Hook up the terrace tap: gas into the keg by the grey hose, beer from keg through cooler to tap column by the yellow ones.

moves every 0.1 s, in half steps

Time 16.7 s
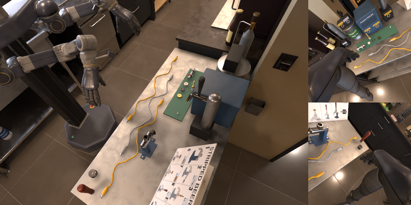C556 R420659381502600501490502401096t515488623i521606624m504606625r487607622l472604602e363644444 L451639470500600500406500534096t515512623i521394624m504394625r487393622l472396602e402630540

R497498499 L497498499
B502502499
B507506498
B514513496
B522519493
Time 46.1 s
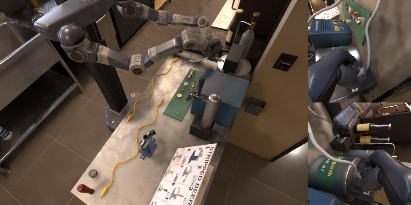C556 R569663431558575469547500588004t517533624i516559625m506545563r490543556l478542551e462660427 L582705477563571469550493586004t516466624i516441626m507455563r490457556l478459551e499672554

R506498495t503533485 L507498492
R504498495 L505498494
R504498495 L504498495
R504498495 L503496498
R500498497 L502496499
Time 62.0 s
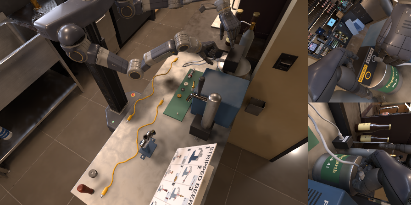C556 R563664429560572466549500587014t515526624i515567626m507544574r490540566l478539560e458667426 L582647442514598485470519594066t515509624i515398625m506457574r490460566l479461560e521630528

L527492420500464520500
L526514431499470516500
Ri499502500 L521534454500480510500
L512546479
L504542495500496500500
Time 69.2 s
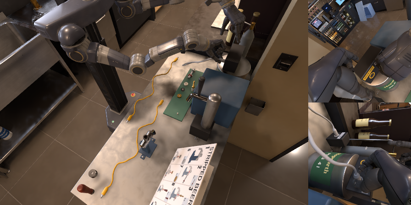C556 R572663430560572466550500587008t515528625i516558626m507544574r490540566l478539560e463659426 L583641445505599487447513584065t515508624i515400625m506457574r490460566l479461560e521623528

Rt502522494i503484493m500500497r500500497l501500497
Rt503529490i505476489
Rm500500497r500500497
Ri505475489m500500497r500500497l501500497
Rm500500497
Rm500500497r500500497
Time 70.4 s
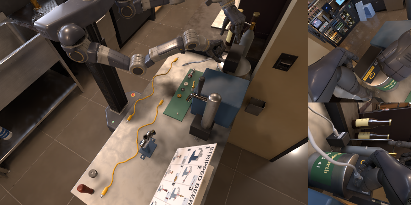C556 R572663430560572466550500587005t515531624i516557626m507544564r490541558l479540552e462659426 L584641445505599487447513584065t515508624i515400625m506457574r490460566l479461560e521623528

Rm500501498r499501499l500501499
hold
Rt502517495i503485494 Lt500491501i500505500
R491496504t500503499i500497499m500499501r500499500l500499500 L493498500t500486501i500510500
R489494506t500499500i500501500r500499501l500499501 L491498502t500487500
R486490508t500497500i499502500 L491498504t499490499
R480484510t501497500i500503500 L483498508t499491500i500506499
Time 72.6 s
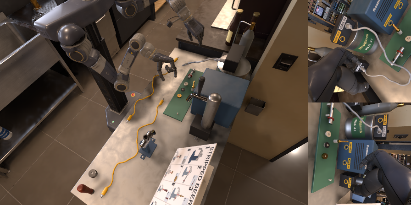C556 R501670409517574435596502526034t515513625i514581626m506543574r490540566l479539559e430695429 L546668475523596518436501577034t515487624i515420626m506457574r490460566l479461560e509629563

R408538451500542503500 L447548530519492486500e500496500
R410540453498542501500 L446550528519490486500e507498490
R410542453497542502500 L446550525519490486500e514500482
R411542452498540504500 L446550525519492486500
R412544453500540503500 L447550522519492486500
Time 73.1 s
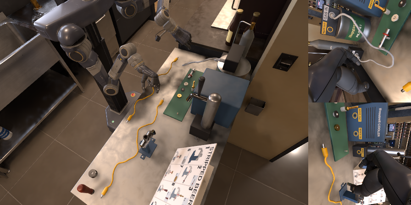C556 R476681396489573433599503488034t515513625i514581626m506543574r490540566l479539559e411703429 L532682483534587537430497571034t515487624i515420626m506457574r490460566l479461560e510630560

R412546456498540501500 L448552521519492486500
R412550456498538501500 L450556520519492486500
R415554456498538501500 L453560518516492485500
R422556463498534501500 L461558514513494488500e520536440
R437556472498528501500 L470554510510496493500e512532449
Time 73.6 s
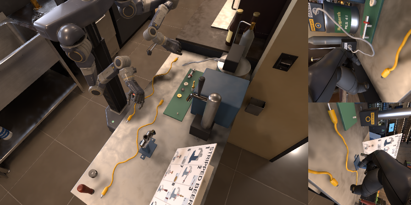C556 R454694385468573439590504456034t515513625i514581626m506543574r490540566l479539559e387704431 L521696489541576551425497566034t515487624i515420626m506457574r490460566l479461560e517638545

R456552481498520501500 L480546507506496495500
R474542489498510501500 L489536506
R488530497500504500500 L497522502
L497510500
L497502500
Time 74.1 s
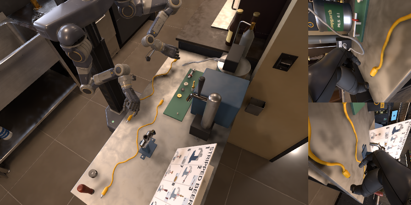C556 R445706382460572444583504445034t515513625i514581626m506543574r490540566l479539559e376703433 L517705490542572555423497564034t515487624i515420626m506457574r490460566l479461560e518644541

L498498501502500499500
hold
hold
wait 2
R500500500 L500500500
hold
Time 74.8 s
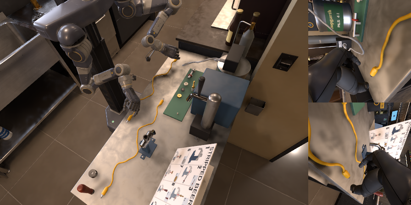C556 R445705382460572444584504445034t515513625i514581626m506543574r490540566l479539559e376703433 L518705490543572555423496564034t515487624i515420626m506457574r490460566l479461560e518644540

hold
hold
R496510498499494498500t500505500i500495500 L500508503t500495500i500505500
R492522496499488498500 L502520506500498500500
R491528494500488500500t500505500i500494500 L502528506t500495500i500505500
R492532496500490500500t500505500i500493500 L501530504t500496500i500506500
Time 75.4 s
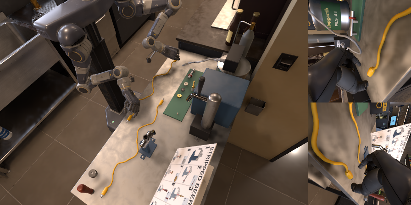C556 R445709381464572441587504451027t515517625i515576626m506543574r490540566l479539559e370701434 L518709491542572556423496563027t515483624i515425626m506457574r490460566l479461560e517645541

R494530499499494498500t500504500i500492500 L500530503t500496500i500506500
R497526500499496498500t500505499i500492499 L500524503t500496500i500506500
R499518498t500505499i500492499 L498518501t500496500i500506500
R497512500t500505500i500493500 L497512500t500496500i500506500
R498506501 Lt500495500i500506500
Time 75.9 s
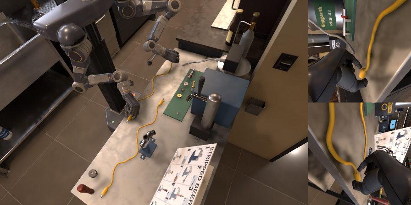C556 R444716380466572439589503454016t515524624i515567625m506543574r490540566l479539559e365699435 L519715492542572556423496563018t515478625i515432626m506457574r490460566l479461560e517648541

Rt500503500i500495500 L500500500t500495500i500507500
Rt500505500i501493500 Lt500495500i501507500
Rt500505500i501493500 Lt500495500i501507500
Rt500505500i501494500 Lt500495500i501507500
Rt500505499i501493498 Lt500499499i500503499
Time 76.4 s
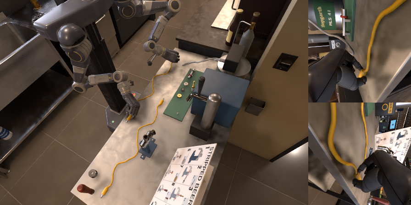C556 R444716380466572439589503454007t515529625i516559626m506543574r490540566l479539559e365699435 L519716491542572556423496563007t515471625i516441627m506457574r490460566l479461560e517648541

Rt502518494i503481492m500500498r500501498l500500498 Lt501487496i502514494m500500499r500500499l500500499
Rt504529488i506471485m500500497r500500497 Lt503475491i505525488m500500497r500500497l501500497
Rt504534485i507469482l501500497 Lt504465485i507532482
Rt504534485i507468483m500500497r500500497 Li506531484m500500497r500500497
Rm500500497r500500497l501501497 Li507531483m500500497r500500497l501500497
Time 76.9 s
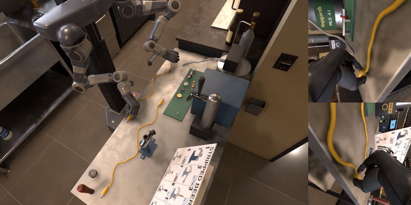C556 R444716380466572439589503454004t515530624i516556625m506544571r490540563l479539557e365699435 L519716491542572556423496563005t515470624i516444625m507457571r490460563l479461557e517648541

Rm500500497 Lt504467486m500500497
Rm500500497r500500497l500500498 Lt504468486m500500497r500500497
Ri507467482m500500497l500500498 Lm500500497r500500497l500500498
hold
Rm500500497r500501497l500501498 Lm500500497r500499498l500499498
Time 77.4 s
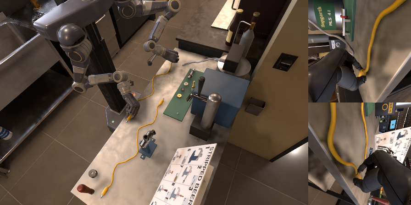C556 R444716380466572439589503454004t515531624i516557626m506544567r490540559l479540553e365699435 L519716491542572556423496563005t515469624i516443625m507456567r491460559l479461553e517648541

R498496501 L496498501
R501482502500498500500 L483486508e503494500
R508464504500494500500m500501498r499501499l500501499 L471468512501500504500m500499498r499499499l500499499e501488502
R523452510502484499500 L468442501502504513500e503474510
R542448519503472498500 L474420489504508519500e504462515
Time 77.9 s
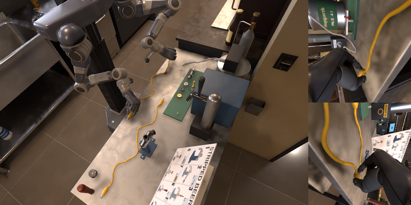C556 R447709381470572438591503459005t515531624i516557626m506545564r490541557l478541551e368700434 L514709492539573556424492564005t515469624i516443625m507455564r490459557l479459552e517645542

R551458522503466498500r500502499 L494414475505512524500r500499499l500499499e502454516
R554474522503462498500 L513416460506516525500e504450515
R555484524503462498500 L526422451504524525500e499450516
R554488525503462498500 L536426448501528522500
R551492524503462498500 L544432449500532517500
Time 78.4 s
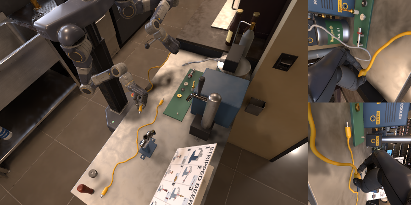C556 R462703387491574434599502490005t515531624i516557626m506545563r490543556l478541551e377703433 L517689483533578553438475575005t515469624i516443625m507455563r490458556l478458551e517632546

R551496522503462498500 L549436448499536516500
R551498522502462499500 L551442452497538512500
R551498522502462499500 L554450455494540509500
R551500522503462498500e519506498 L556456461491542504500e493498520
R553502520503462498500e535502496 L554462465488544501500e491504522
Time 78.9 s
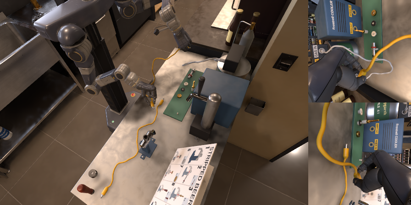C556 R479702394519576437596501530005t515531624i516557626m506545563r490543556l478541551e384704432 L533672468540584536475472593005t515469624i516443625m507455563r490458556l478458551e516628550

R554502522502462499500 L552468469489542498500e495514516
R554502519502462499500e529506498 L551474472488542497500e494522512
R556502518502462499500e554502492 L552476473486542495500
R559502516500460500500 L552480476485540494500
R563504520502460499500 L553484480484540492500
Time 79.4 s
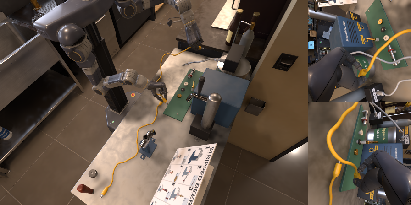C556 R496703400540576449578500562005t515531624i516557626m506545563r490543556l478541551e398705430 L549665458551585507513484598005t515469624i516443625m507455563r490458556l478458551e514634553

R564502512502462499500 L556486481483540490500
R570504507500462500500 L559490478482538489500e500540487
R575504504500466500500 L560492477482536489500e503536480
R568502497500474500500 L560496477483530490500e507530470
R556500491500482500500 L556498478487524492500
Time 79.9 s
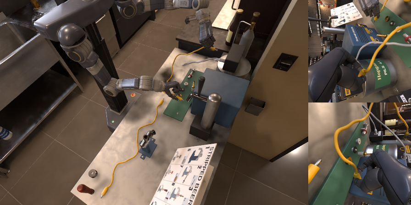C556 R517704402554577465555500584005t515531624i516557626m506545563r490543556l478541551e418700425 L566663451555579474544498590005t515469624i516443625m507455563r490458556l478458551e515644549

R540498487499490498500 L543498480492514493500
R523498488 L526496485496506495500
R508498494 L510496493
R499498498
R497498500
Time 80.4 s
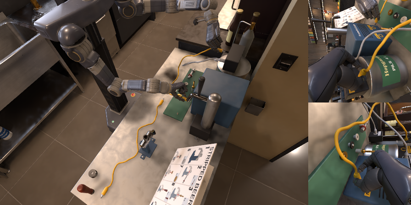C556 R524704400556576467551500586005t515531624i516557626m506545563r490543556l478541551e424698423 L574662448556576467550500586005t515469624i516443625m507455563r490458556l478458551e516645544

hold
hold
hold
hold
R495498496 L495498496
R491498492 L493498488500502500500 B501501503
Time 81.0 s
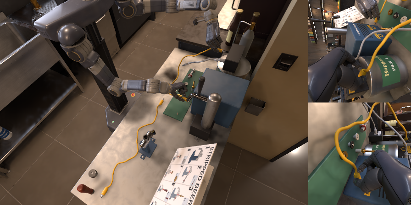C556 R523704399556576467551500586005t515531624i516557626m506545563r490543556l478541551e424698423 L573663448556576468550500587005t515469624i516443625m507455563r490458556l478458551e516645544

R486500485500502500500 L489498478t506468486m500500499r500499499 B501503506
R482500479500504500500 L487498472500504500500 B501504509
R475498473500506500500 L484498465500506500500 B501506512
R469498468500506500500 L479496458500506500500e510488473 B501507515
R466500463500506500500 L477498450500506500500 B501508517
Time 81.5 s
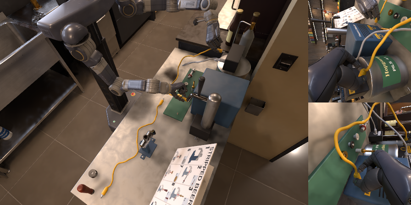C556 R523705399556576467551500586005t515531624i516557626m506545563r490543556l478541551e425699425 L573663447555577468550500587005t516469624i516444625m507455563r490457556l478458551e518644545

R463498457500508500500 L474498445500508500500 B502508519
R460498452500508500500 L473498439500508500500 B502509520
R458500451501508502500 L473498436499508498500 B502509521
R458500451500510500500 L471498435499510498500 B502510522
R457498451500510500500 L471498436500510500500e510490452 B502510522
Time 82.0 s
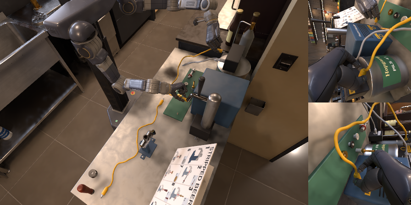C556 R523705399556576467551499586005t515531624i516557626m506545563r490543556l478541551e429700429 L574663447556576467551500586005t516469624i516444625m507455563r490457556l478458551e519644546

R457498451500508500500 L472498435500508500500e510488453 B502510522
R459498452500508500500 L472498438500508500500t503468486e507492455 B502509521
R462500455500508500500 L473498442500508500500e506494456 B502509520
R466500459500506500500 L474498446500508500500e506492459 B502508518
R468498462500506500500 L479498453500506500500e504496462 B501507516
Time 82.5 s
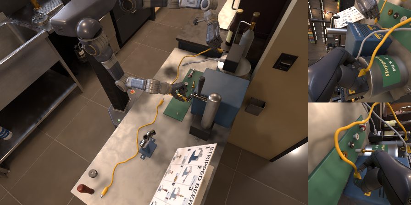C556 R524705399556576468551499586005t515531624i516557626m506545563r490543556l478541551e434701434 L574663447555577468550500586005t516469624i516443625m507455563r490457556l478458551e520641548

R474498468498506501500 L481498460500506500500e502498468 B501506514
R477498475500506500500 L483498468 B501505511
R483500481t505532486 L487498477499502498500 B501504508
R489500490 L493498484499502498500 B500503505
R494498496 L495498493500502500500
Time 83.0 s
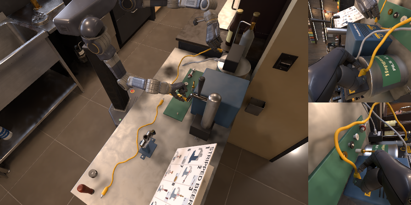C556 R524705400556576468551499586005t516531624i516557626m506545563r490543556l478541551e436702436 L574663448556576468550500587005t516469624i516443625m507455563r490457556l478458551e520640548

R497498499
hold
hold
hold
hold
R503498501497498499500 L502498499501502502500
